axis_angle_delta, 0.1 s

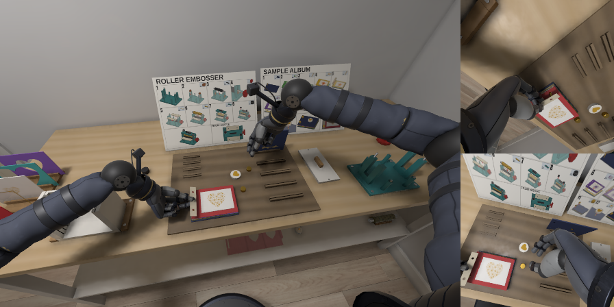R 531 -158 155, -34 44 -83, 88 -16 -45, 18, tips 15 30 125, 24 63 125, 6 63 126, -10 41 66, -21 40 59. L 448 62 53, -1 -92 -40, 1 -40 92, 0, tips 15 -41 124, 23 -53 126, 6 -53 125, -10 -43 56, -22 -41 51. Base. Head -10 46. Camera 130 -14 574, 69 -12 -72, -17 -98 0

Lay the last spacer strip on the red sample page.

right position: 3.3 -4.2 0.6; rotation: -0.01 -0.95 0.31 6.4; gripper: 1.8; thumb: 0.0 0.0 0.0; index: 0.0 -0.1 0.0; middle: 0.0 0.0 0.0; ring: 0.0 0.0 0.0; little: 0.0 0.0 0.0
left position: 0.0 0.0 -0.7; rotation: -0.68 0.58 0.45 0.6; thumb: 0.2 -1.5 -0.6; index: -0.2 0.8 -0.3; middle: -0.1 0.8 -0.4; ring: 0.0 0.1 0.0; little: 0.0 0.0 0.0
